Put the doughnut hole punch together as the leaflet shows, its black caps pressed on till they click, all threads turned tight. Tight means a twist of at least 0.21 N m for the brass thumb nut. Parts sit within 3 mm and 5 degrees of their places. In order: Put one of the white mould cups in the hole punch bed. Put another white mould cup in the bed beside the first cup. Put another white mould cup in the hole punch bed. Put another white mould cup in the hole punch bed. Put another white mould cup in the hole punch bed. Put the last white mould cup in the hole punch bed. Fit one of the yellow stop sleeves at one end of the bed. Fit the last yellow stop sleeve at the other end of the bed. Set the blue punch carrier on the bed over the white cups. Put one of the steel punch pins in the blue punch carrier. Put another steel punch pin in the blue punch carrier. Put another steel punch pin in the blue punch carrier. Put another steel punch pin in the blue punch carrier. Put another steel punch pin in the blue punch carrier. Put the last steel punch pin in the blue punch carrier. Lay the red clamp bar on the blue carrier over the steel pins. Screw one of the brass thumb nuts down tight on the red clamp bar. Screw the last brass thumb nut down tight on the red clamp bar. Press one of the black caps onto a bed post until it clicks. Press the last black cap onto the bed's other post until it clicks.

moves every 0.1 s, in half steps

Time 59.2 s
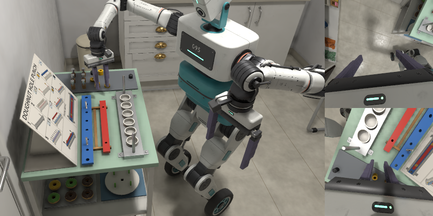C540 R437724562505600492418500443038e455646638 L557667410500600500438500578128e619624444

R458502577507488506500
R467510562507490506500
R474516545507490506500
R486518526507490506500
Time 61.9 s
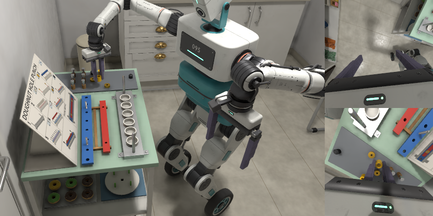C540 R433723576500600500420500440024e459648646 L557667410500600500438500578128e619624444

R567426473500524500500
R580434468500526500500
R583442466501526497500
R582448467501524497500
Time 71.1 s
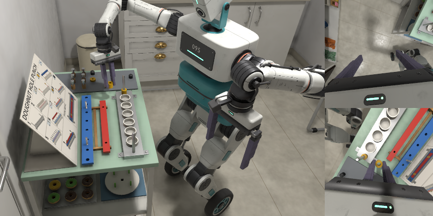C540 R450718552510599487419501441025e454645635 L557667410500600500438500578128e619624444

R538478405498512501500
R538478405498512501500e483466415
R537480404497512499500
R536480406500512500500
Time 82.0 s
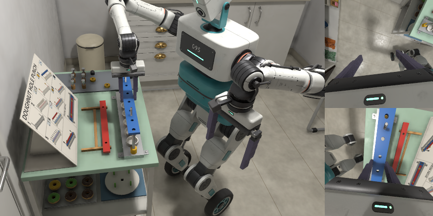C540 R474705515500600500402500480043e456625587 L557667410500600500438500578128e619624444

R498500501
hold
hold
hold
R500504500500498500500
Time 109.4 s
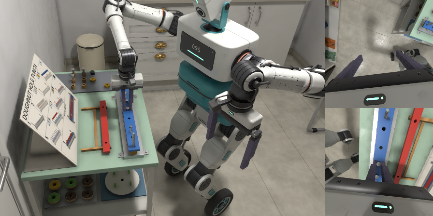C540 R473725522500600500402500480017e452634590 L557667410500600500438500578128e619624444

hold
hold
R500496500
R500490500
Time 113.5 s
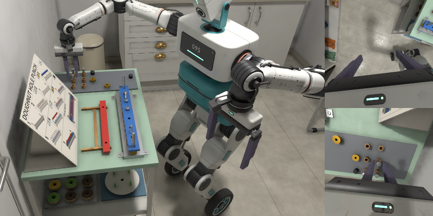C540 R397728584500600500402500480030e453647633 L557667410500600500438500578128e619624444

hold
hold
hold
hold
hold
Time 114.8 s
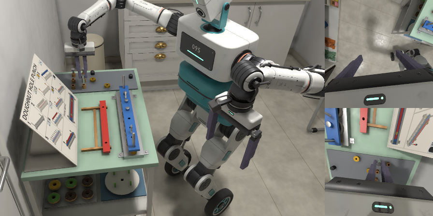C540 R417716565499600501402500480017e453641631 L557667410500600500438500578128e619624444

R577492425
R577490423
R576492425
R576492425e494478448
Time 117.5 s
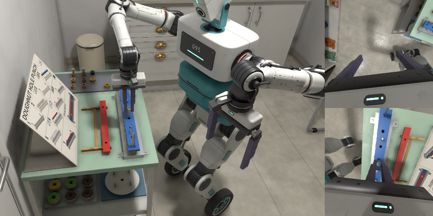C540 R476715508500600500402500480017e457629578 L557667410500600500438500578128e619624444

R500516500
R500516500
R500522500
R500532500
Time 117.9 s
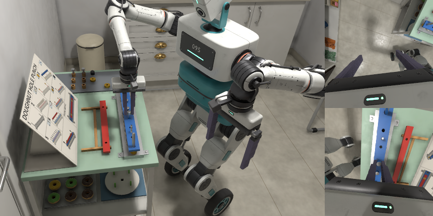C540 R476720508500600500402500480017e457631578 L557667410500600500438500578128e619624444

R500534500
R500530500
R500520500
R500510500
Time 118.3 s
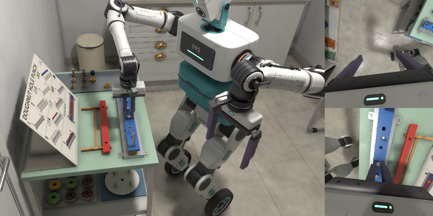C540 R476725508500600500402500480017e456634576 L557667410500600500438500578128e619624444

hold
hold
R500500500500500500513
hold
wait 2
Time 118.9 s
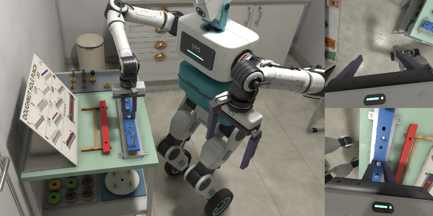C540 R475725508500600500402500480030e456635576 L557667410500600500438500578128e619624444

R502498499
R502492499
R492478510
R477460531
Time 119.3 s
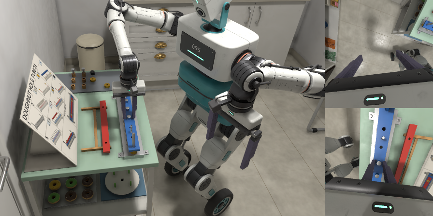C540 R475723509500600500402500480030e456633578 L557667410500600500438500578128e619624444

R463460553
R449478570e484488580
R438494581e484496589
R437500584e487506590
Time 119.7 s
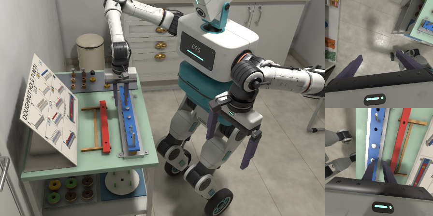C540 R464717523500600500402500480030e452631595 L557667410500600500438500578128e619624444

R439502583e491512590
R439502583e496514588
R439500583e503516587
R439500583e507518583
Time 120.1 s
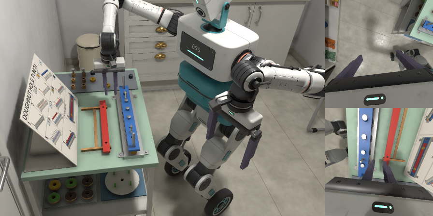C540 R450718542500600499402500480030e451634616 L557667410500600500438500578128e619624444

R439502583e511518576
R439502583
R439502583
R437502584
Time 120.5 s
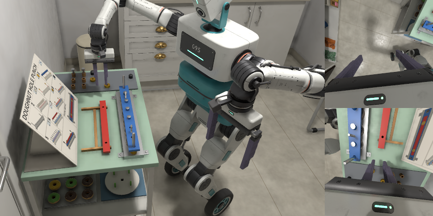C540 R437718560500600500402500480030e454640633 L557667410500600500438500578128e619624444

R439502583
R438502581
R439502583
R439500583
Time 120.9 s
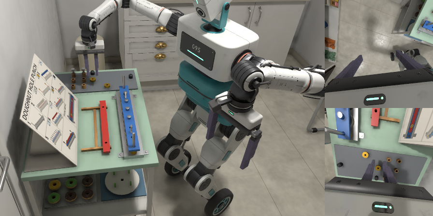C540 R423718579500600500402500480030e459646645 L557667410500600500438500578128e619624444

R440500580
R444502574
R452506564
R464510550
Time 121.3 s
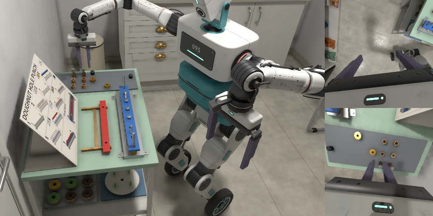C540 R411719596500600500402500480030e462650650 L557667410500600500438500578128e619624444

R476514533
R487518515
R495516504
R500508500
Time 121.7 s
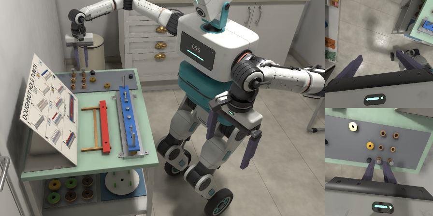C540 R407723600500600500402500480030e462651651 L557667410500600500438500578128e619624444

hold
hold
hold
R500514500
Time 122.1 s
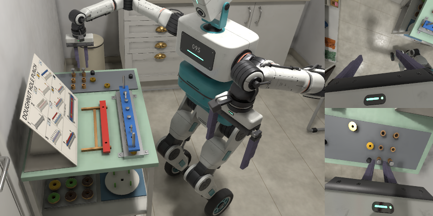C540 R407723600500600500402500480030e462651651 L557667410500600500438500578128e619624444

R500528500
R500526500
R499514498
hold
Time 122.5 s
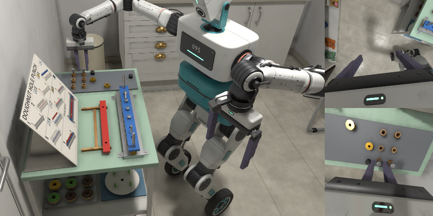C540 R407728600500600500402500480030e462652651 L557667410500600500438500578128e619624444

hold
R500500500500500500483
hold
hold
hold
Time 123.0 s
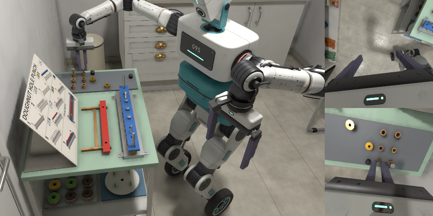C540 R407728600500600500402500480017e462652651 L557667410500600500438500578128e619624444

hold
hold
R500474500
R503450497
R519450474
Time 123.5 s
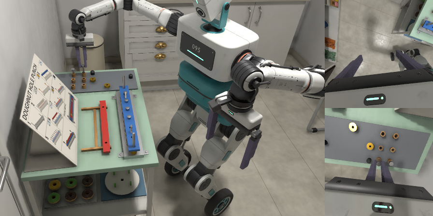C540 R408721599500600500402500480017e462651651 L557667410500600500438500578128e619624444

R536466448
R546478428e488480479
R554488418e485476472
R557492414e482478466
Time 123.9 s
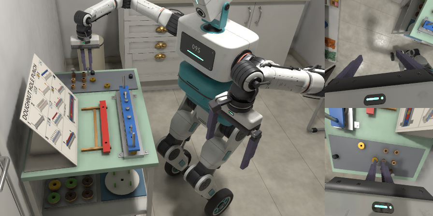C540 R419716583499600501402500480017e460647647 L557667410500600500438500578128e619624444

R557494414e480480461
R557494414e479478455
R557492414e480478452
R557492414e480476443
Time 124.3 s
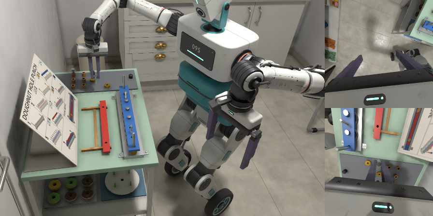C540 R432715564500600501402500480017e455642636 L557667410500600500438500578128e619624444

R557494414e482472438
R555494415
R557492414
R557492414
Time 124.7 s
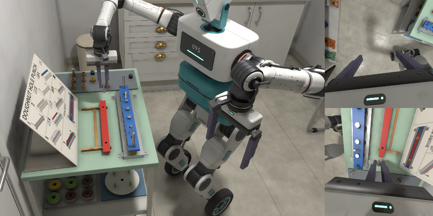C540 R445713544500600501402500480017e451636620 L557667410500600500438500578128e619624444

R555492415
R555494415e500480419
R557492414e505480416
R557492414e509486414
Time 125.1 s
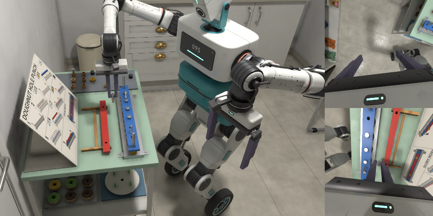C540 R458712525500600501402500480017e451632601 L557667410500600500438500578128e619624444

R555494415e515488414
R555494415
R555492415
R553492418
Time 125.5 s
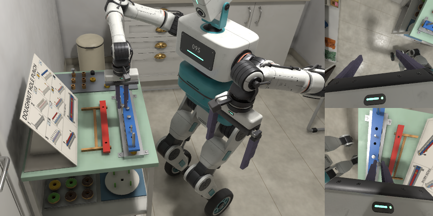C540 R470710506500600501402500480017e456630581 L557667410500600500438500578128e619624444

R548496427
R540500439
R530504455
R517512475
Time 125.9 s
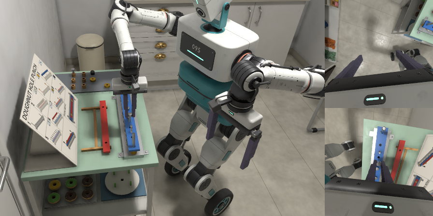C540 R478711494500600501402500480017e462632567 L557667410500600500438500578128e619624444

R507518490
R499514498
R500508500
R500504500
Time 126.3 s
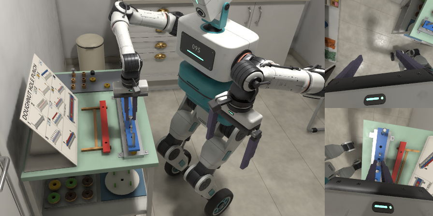C540 R479714493500600500402500480017e462633565 L557667410500600500438500578128e619624444

R498504501
R498502501
hold
hold
R500506500
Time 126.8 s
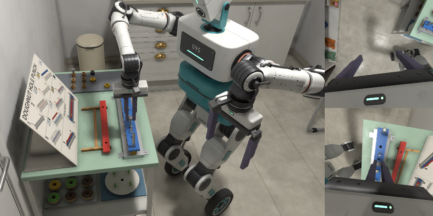C540 R479714493500600500402500480017e462633565 L557667410500600500438500578128e619624444

R500512500
R500516500
R500516500
R500522500
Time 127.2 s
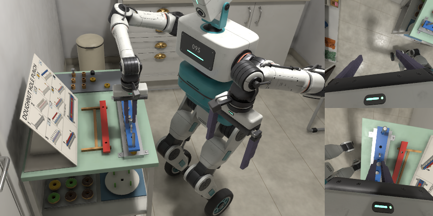C540 R478718493500600500402500480017e462635565 L557667410500600500438500578128e619624444

R500532500
R500534500
R502530499
R500520500e501502497
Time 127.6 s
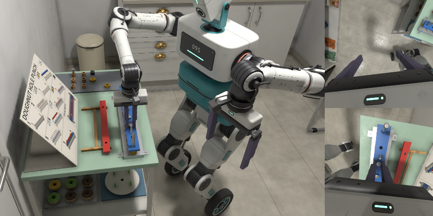C540 R479725493500600500402500480017e461638564 L557667410500600500438500578128e619624444

R500510500
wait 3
R498500501500500500513
hold
R500500500
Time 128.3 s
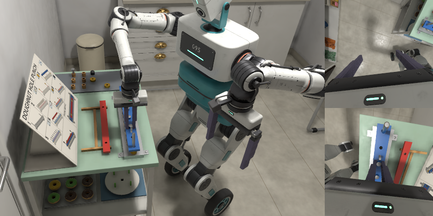C540 R478725493500600500402500480017e461638564 L557667410500600500438500578128e619624444

hold
hold
hold
R500496500
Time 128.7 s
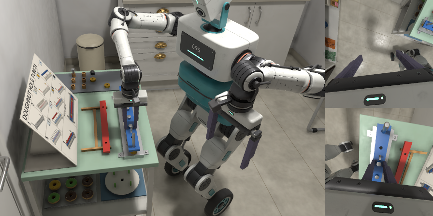C540 R479725493500600500402500480030e462638564 L557667410500600500438500578128e619624444

R500492500
R492478510
R475460531
R457460555
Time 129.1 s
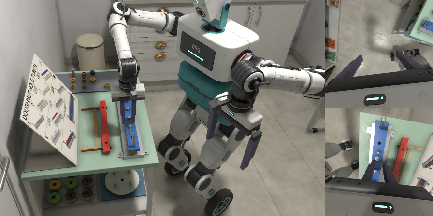C540 R475719498500600500402500480030e460635568 L557667410500600500438500578128e619624444

R443478573
R434494581
R431500585
R432500587e478500592
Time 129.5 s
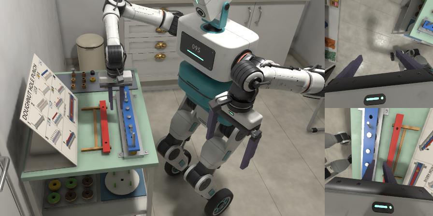C540 R460717516500600500402500480030e453634587 L557667410500600500438500578128e619624444

R432500587e486500588
R431502585e490506588
R431502585e495512584
R431502585e499514580
